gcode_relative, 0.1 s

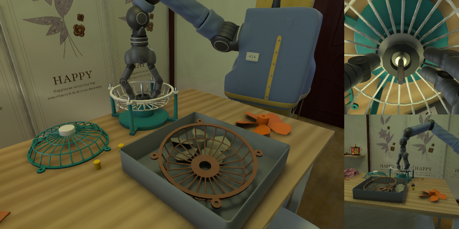R 716 -297 108, 0 0 -100, -70 72 0, 58, tips 0 -42 176, 15 39 178, -15 39 178. Base. Camera 1295 236 384, -75 -51 -43, -56 83 -1

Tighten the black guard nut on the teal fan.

G91 G1 X-0.1 Y0.7 Z-0.1 A0.1 B-0.2 C10.4 S59.0
